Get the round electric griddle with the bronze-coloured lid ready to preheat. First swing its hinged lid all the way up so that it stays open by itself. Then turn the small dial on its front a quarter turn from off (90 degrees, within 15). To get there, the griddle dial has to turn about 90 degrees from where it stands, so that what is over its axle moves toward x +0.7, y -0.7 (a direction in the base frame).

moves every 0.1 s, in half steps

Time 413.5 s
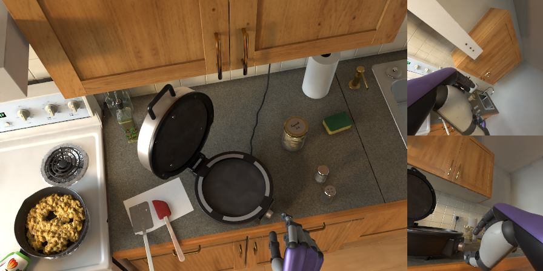C561 R536864355485547587541423549037t526538717i527627719m511576630r483570616l463568604e509828161 L342715285598517491491496400168t526518716i537318718m507317719r478316713l451319680e217800202

R493508515
R487516525t500507500i500495500
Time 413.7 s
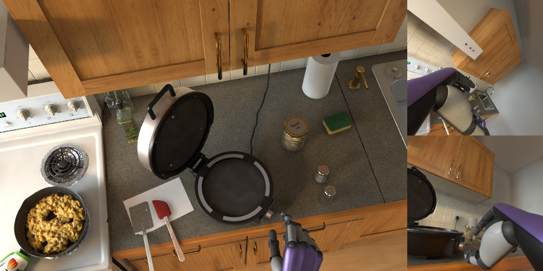C561 R535865357485547587541423549031t526543717i527624719m511576630r483570616l463568604e508828163 L342715285598517491491496400168t526518716i537318718m507317719r478316713l451319680e217800202

R483518530499502502500t500506500i500495500
R486516529t500505500
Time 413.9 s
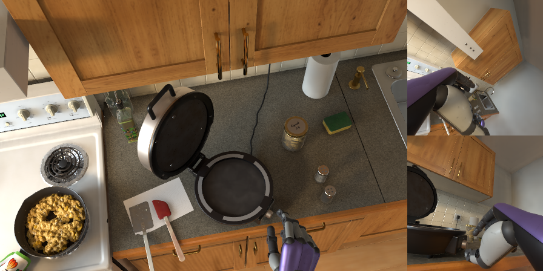C561 R533868361484547587541423549027t526546717i527622719m511576630r483570616l463568604e506829167 L342715286598517491491496400168t526518716i537318718m507317719r478316713l451319680e217800202

R489512526t500504500i499495500
R490512522t500503500i499495500
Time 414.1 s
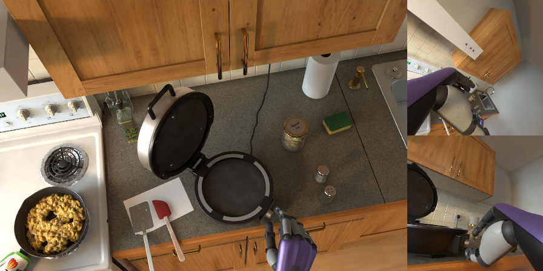C561 R532869364485546587542423548022t526549717i527620720m511576630r483570616l463568604e505829171 L342715285598517491491496400168t526518716i537318718m507317719r478316713l451319680e217800202

R492510518t500503500i500495500
R494504511t500503500i500494500
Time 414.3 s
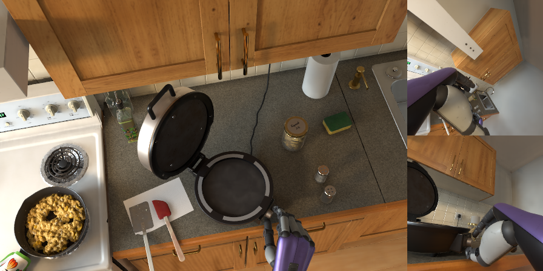C561 R531871366485547587542423548019t526551717i527617720m511576630r483570616l463568604e504829174 L342715285598517491491496400168t526518716i537318718m507317719r478316713l451319680e217800202

Rt500503500i500494500
Rt500503500i500494500
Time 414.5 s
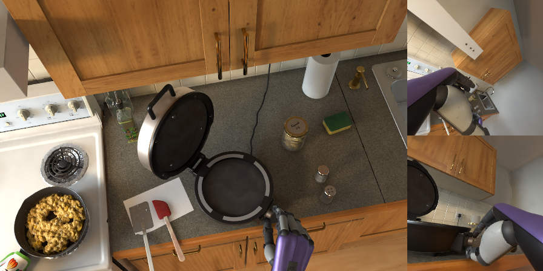C561 R531871367485547587542423549016t527553717i527613720m511576630r483570616l463568604e503829175 L342715286598517491491496400168t526518716i537318718m507317719r478316713l451319680e217800202

Rt500503500i500494500
R501498498t500503500i501494500m499500500
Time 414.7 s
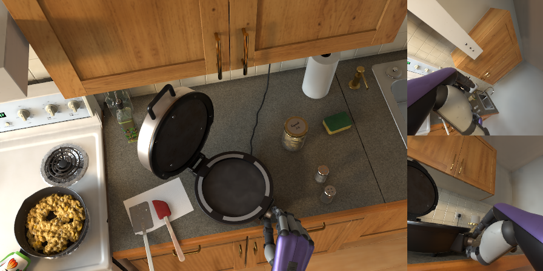C561 R531871367485547587542423549012t527555717i527610720m511576630r483570616l463568604e503829174 L342715285598517491491496400168t526518716i537318718m507317719r478316713l451319680e217800202

Rt500503500i501494500
Rt499503500i501494500
